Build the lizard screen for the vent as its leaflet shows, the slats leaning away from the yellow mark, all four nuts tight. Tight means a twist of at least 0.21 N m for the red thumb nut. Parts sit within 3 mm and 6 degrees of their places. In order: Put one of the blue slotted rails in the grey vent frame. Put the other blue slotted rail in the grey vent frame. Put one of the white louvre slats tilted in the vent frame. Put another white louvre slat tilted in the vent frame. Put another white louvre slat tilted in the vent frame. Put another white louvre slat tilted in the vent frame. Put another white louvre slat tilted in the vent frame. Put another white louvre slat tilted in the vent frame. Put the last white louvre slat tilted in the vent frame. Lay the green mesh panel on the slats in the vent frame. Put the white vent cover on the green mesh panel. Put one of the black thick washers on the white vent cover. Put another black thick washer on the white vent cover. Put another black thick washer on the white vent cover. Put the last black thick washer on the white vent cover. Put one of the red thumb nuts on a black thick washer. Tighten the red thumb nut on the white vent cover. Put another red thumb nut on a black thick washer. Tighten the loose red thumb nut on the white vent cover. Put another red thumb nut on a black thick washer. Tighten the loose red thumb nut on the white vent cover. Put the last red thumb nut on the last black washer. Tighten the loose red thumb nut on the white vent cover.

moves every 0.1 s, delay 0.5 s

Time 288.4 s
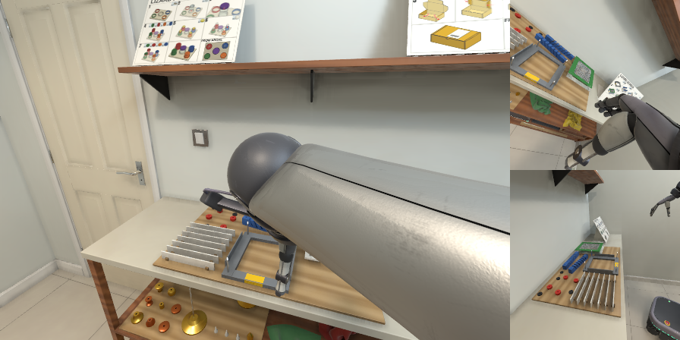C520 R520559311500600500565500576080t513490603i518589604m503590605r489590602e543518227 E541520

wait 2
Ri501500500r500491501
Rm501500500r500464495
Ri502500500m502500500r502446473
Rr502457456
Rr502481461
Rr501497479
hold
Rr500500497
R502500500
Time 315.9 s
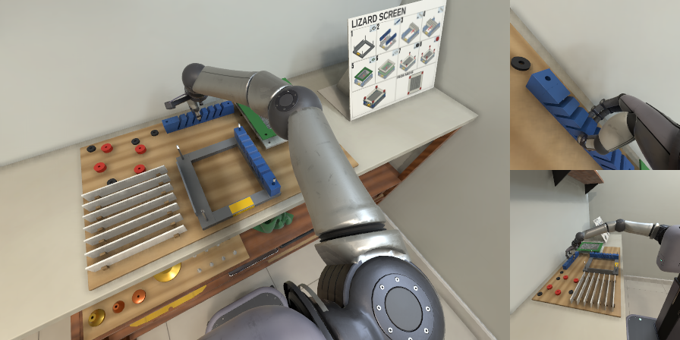C556 R455620391500600500457500590026t513518604i520557605m505557605r492534555e521560321 E473556

R500465495501498500500
R500454493500497500500i499492498r500500498
R501450489500494500500
R502449483500490500500r500501498
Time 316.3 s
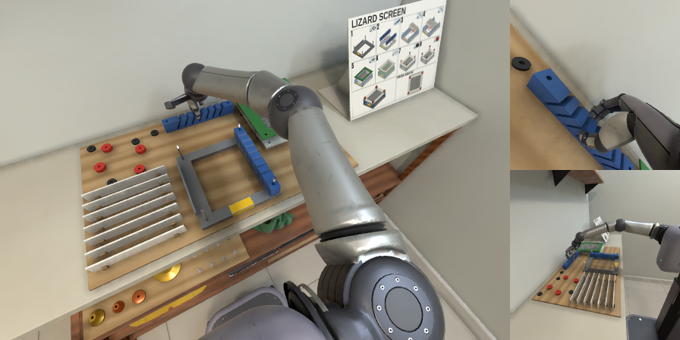C556 R455619390500600500457501590023t513522604i520557606m505558605r492534553e521560321 E473556

R502457475500484500500
R503469467500479500500e534485499
R504482460500474500500t502515496m499494498r500501498
R505492457500472500500
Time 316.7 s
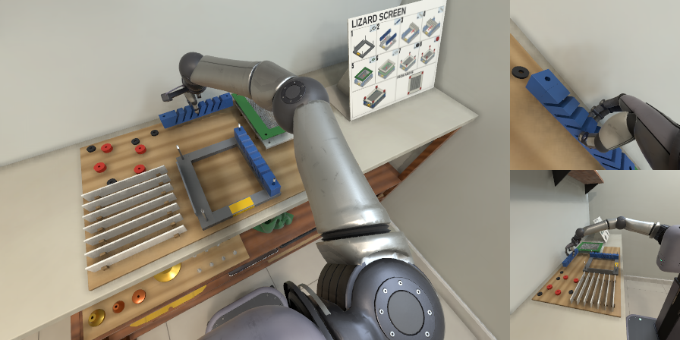C556 R455609389500600500455500590023t513521605i520557606m506557605r492534550e523553320 E473556

R505496456501471500500
R504498455501471500500
R504498455500471500500
R504498455500471500500
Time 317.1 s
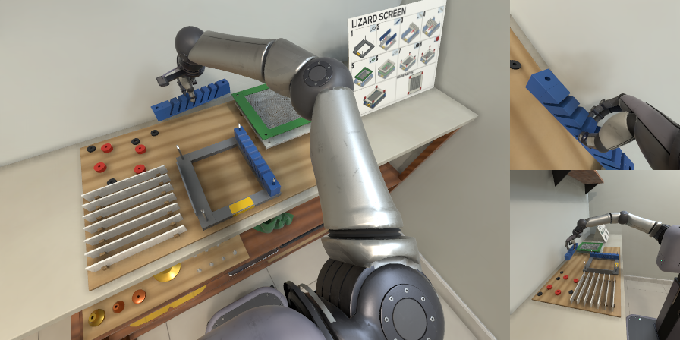C556 R456597383500600500444500583023t513521605i520557606m506557605r492535549e530547319 E473556

R505498455500471500500e524509499
R505499455500471500500e522510499
R505499455500471499500e518511500
R504499456500471499500
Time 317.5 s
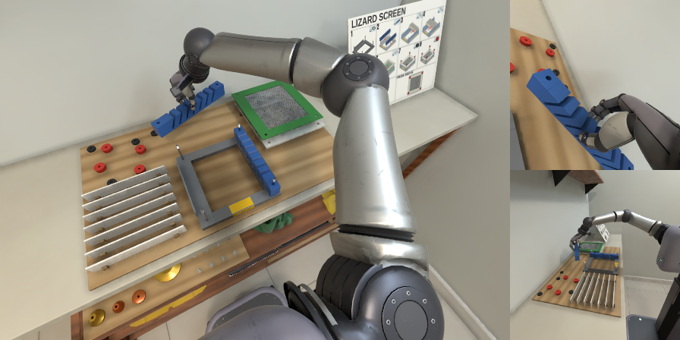C556 R458596370500600501421499562023t513521605i520557606m505557605r492536547e541546319 E473556

R504499456500471499500
R504499456500471500500
R505499456500471500500
R505499456500471500500
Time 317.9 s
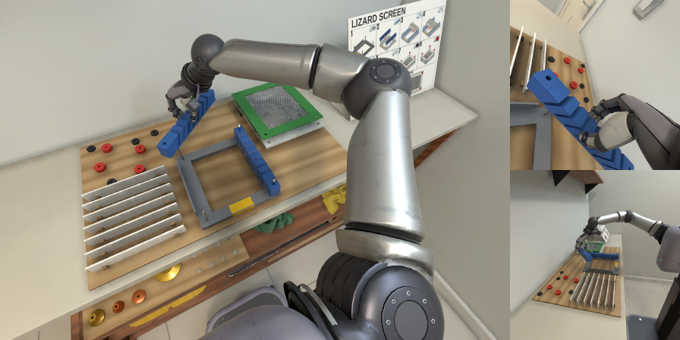C556 R459595355500600502405499530023t513521605i520557606m505557605r492536547e551549319 E473556

R504500456500472500500
R504502456500472500500
R504505461500475500500
R503508470500481500500e500510502
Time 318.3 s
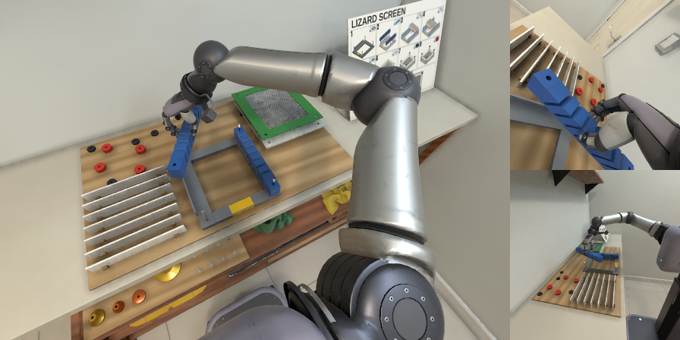C556 R461595341500600502400500499023t513521605i520557606m505557605r492536547e554551319 E473556

R502507481500488500500
R500505490
hold
hold
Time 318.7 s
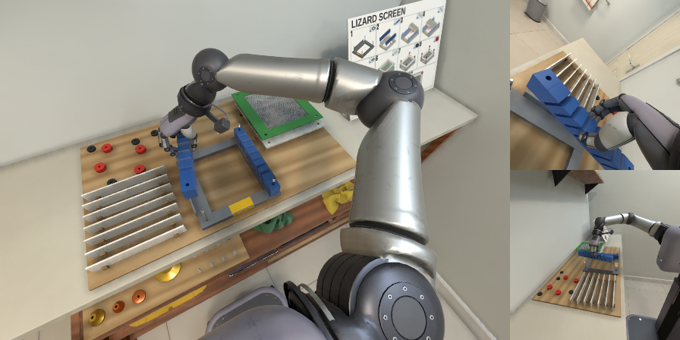C556 R462596328499600502405500468023t513521605i520557606m505557605r492536547e556553319 E473556

hold
hold
R500504498499500499500
R500508497498500498500
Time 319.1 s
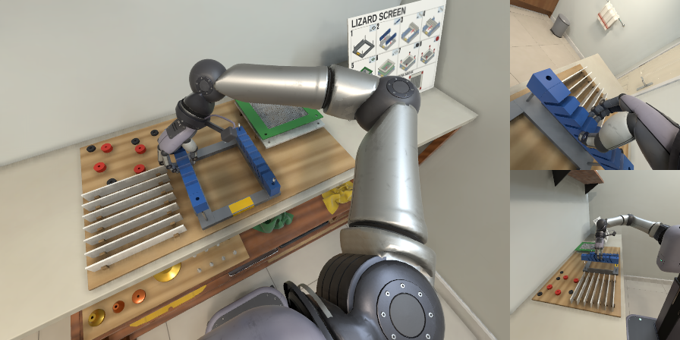C556 R463598322499600502410500456023t513521605i520557606m505557605r492536547e556555319 E473556

R499511497
R499509498498501499500
R499506498
hold
